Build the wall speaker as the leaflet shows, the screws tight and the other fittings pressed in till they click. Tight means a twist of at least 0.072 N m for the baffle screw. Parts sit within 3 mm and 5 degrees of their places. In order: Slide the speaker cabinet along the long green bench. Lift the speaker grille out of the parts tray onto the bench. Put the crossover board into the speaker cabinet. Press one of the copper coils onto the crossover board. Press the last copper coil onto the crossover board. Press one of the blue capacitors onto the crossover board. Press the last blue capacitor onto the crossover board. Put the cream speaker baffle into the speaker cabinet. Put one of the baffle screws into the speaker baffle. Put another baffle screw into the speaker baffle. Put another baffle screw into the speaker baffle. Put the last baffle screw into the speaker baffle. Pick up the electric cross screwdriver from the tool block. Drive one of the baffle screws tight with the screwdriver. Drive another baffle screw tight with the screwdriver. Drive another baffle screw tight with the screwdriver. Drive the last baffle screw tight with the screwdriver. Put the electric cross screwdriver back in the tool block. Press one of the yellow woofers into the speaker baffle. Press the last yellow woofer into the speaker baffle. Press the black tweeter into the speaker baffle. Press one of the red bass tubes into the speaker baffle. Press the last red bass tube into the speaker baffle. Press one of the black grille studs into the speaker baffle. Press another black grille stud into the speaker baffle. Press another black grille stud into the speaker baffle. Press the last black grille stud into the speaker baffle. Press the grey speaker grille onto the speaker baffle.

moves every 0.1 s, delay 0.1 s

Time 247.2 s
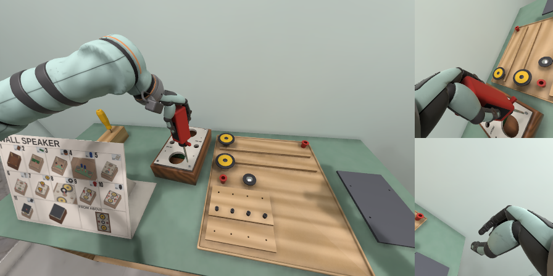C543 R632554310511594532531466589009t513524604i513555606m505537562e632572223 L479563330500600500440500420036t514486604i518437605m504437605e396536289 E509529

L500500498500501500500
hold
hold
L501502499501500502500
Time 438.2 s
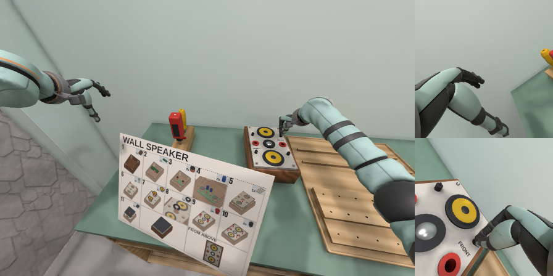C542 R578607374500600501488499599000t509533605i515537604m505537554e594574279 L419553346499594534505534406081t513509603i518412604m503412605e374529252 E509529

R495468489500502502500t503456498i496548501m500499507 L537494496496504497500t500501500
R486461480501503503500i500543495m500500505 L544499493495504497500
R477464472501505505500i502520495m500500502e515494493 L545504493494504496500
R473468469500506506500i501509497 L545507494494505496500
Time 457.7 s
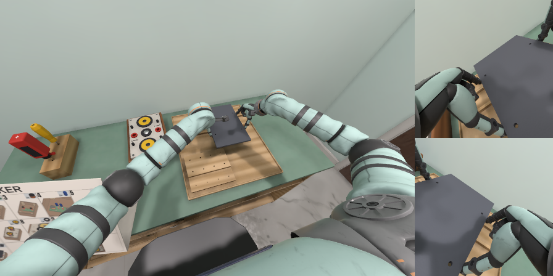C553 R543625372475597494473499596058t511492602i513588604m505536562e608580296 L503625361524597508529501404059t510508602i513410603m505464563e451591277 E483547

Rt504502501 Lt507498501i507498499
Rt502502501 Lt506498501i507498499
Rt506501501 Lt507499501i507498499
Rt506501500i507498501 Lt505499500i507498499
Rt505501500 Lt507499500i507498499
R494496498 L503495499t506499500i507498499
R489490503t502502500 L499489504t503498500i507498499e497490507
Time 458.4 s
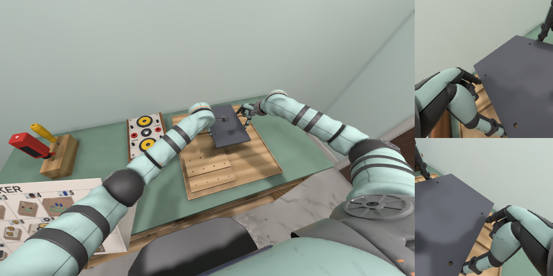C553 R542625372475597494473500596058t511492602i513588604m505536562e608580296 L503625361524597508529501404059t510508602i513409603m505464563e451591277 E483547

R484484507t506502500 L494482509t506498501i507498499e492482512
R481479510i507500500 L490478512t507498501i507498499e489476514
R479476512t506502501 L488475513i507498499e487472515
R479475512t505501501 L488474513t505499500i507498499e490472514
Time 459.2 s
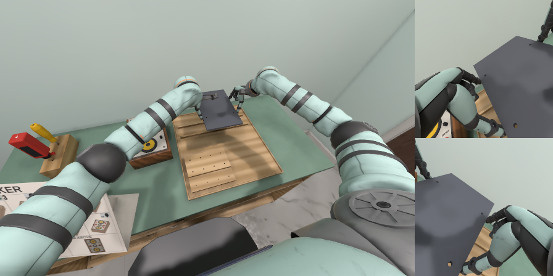C553 R531609383475597493473500596058t511492602i513588604m505536562e598575307 L493609372524597508529501404059t509508602i513409603m505464563e444576285 E483547

Rt506502500i507501499 Li507498499
Rt506502500i507501499 Lt507499500
Ri507501499
R495497497i507502499 Lt504499500i508498499
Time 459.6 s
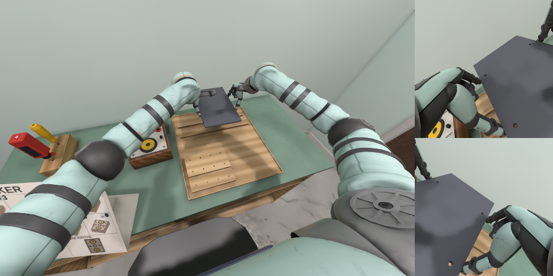C553 R530607384475597493473500596058t511492602i513588604m505536562e596574309 L491607372524597508529501404059t509508602i513409603m505464563e443574286 E483547

Ri507502499 Lt507499501
Ri507502499 L504497498t504499500
Ri507503498 Lt504499500i508499499
Rt505501500 Lt507499500
Ri507503498 Lt504499500
Rt504501500 Lt508499501
Rt502501500i507503498
Rt506500500 Lt504499501i508500500
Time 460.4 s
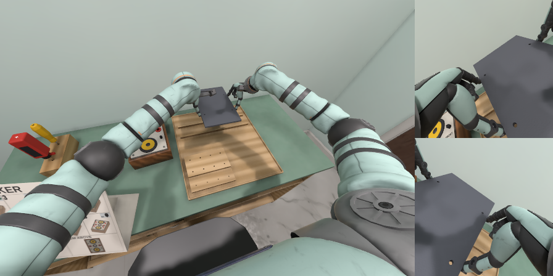C553 R530607384475597493473500596057t511493602i513590603m505536562e596574309 L491607373524597509530501404059t509507602i513408603m505464563e443574286 E483547

Lt507499500
Rt504500501i507502499 Lt506499500
Rt507500501i507502499
Rt506500500i507503498 Lt505499500
Rt507500500i507503499 Lt506499500
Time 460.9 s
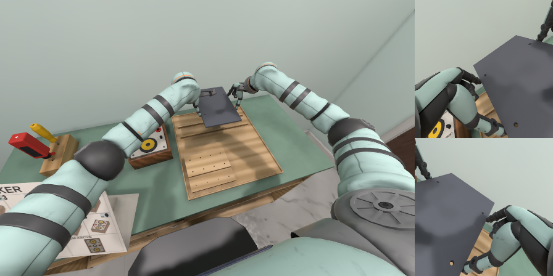C553 R530607384475597493473500596058t510493603i513590603m505536562e596574309 L491607373524597509530501404059t510507602i513409603m505464563e443574286 E483547

Rt506500500
Rt505500500 Lt503499501
Lt505499501i507500500
Rt507500500 Lt507499501i507500500
Rt506500500i507503498 Lt507499500
Rt503501500 Lt505499500
Rt505501500 Lt503498500
Rt507500500 L505497498t506499500e497487504
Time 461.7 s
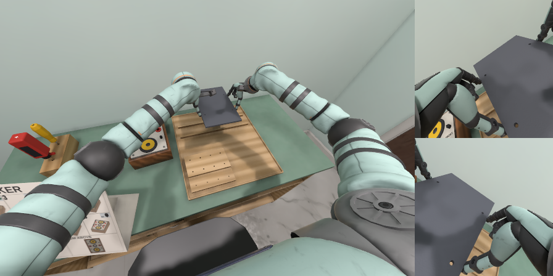C553 R530607384475597493473500596058t510493603i513591603m505536562e596574309 L491607373524597509530501404059t510508602i513409603m505464563e443574286 E483547

Rt507500500 Le492476507
Rt505500500 Lt503499500e493472507
Rt507500500 Lt507499501i508500500e496471506
Rt504501500 Lt506499501i508500500e499471505
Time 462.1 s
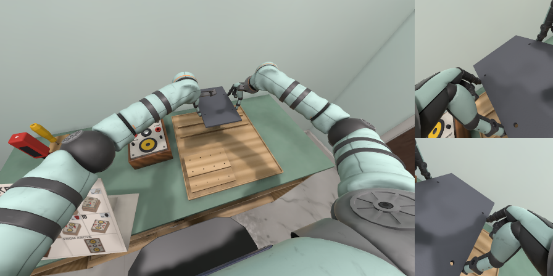C553 R530607384475597493473500596058t510493602i513591603m505536562e596574309 L492607373524597509530502404059t510508602i512409603m505464563e440566288 E483547

Rt507500500 Lt507499501i508500500e502472504
Rt507500500 L505497497t505499500i508499500e506472503
Ri507502499 L504497497t502498500e508475502
Ri507502499 Lt506499500e507486501
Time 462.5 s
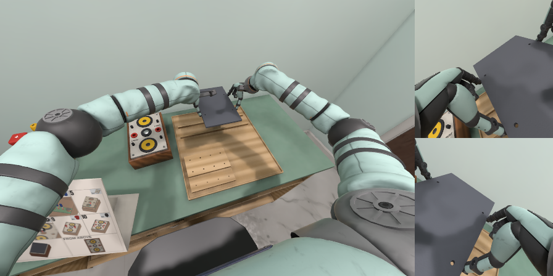C553 R530607384475597493473500596058t509494602i513591603m505536562e597574309 L492607373524597509530502404059t510508603i512409603m505464563e439554290 E483547

Ri507502499
Rt505500501i507502499 Lt505499500
Rt507500500i507502499 Lt505499500
Rt504501500 Lt507499500
R494497496t507500500i507503498 L503497497i509500500
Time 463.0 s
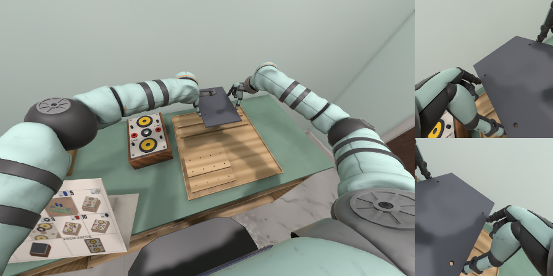C553 R530607384475597493473500596058t510493603i513590603m505536562e596574309 L492607373524597509530501404059t510507602i513409603m505464563e439550290 E483547

R488492495t506501500 L497492495t503499501
R478488494t507500501 L488488493500501499500t505499501i508500500
R464492491500497500500t505500500 L474493491500500499500t507499501i508500500
R452500488t507501500 L462500489i508500500
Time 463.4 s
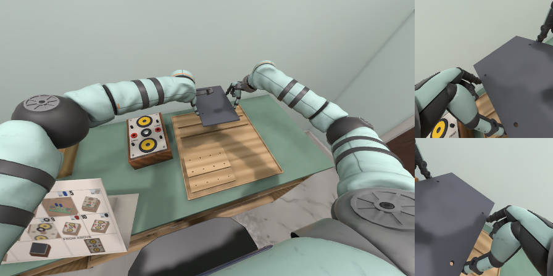C553 R527605383475597493473500596058t510493602i513591603m505536562e594573310 L488605372524597509530502405058t510507602i513409603m505464563e434548290 E483547

R446505488500497501500i507502499 L456506488500501499500t505499500i508499499e461498491
R445508487t503501500i507502499 L455509487500500499500t503498500i508499499
R446510486501497501500t506500500i507502499 L456510487t506499500i508499499
R447510486501497501500t507500500i507502499 L457511487500500500500i508499499
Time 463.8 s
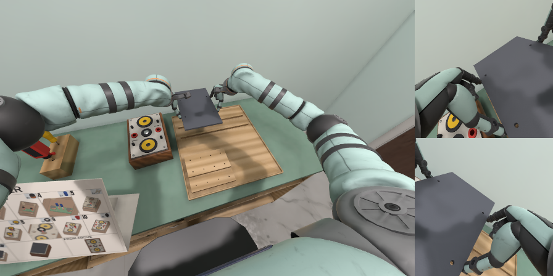C553 R507608379476597493471500596058t510494602i513591603m505536562e583577315 L468608367524597510532502405059t510508602i513410603m505464563e417546286 E483547

R446510486500497501500i507502499 L456511487t503498500
R445510486500497501500t505500500i507502499 L456510487499500499500t506499500i507499499
R445510486500497501500t506500500i507502499 L456510488i507499499e473503483
R446510486500497501500t503500500i507502499 L455511488500500500500i507499499e475503482
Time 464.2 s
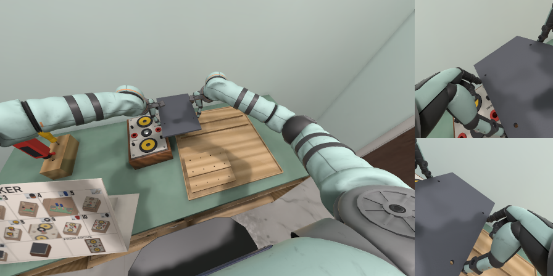C553 R486613375476597493469499595058t510494602i513591603m505536562e568581318 L447613362524597510534502406059t509508602i513409603m505464563e402549278 E483547

R446510486500497501500t507500500i508502499 L456511488t508499501i507499499e478505483
R447510486500497501500t506500500i508501499 L457511488500500499500t507499500i507499499e479506481
R448512486501497501500t507500500i508501499 L458513489500500499500t505498501i507499499e482507482
R451515487501497501500t505500500 L462515490500500500500t506499500i506498499e487508486
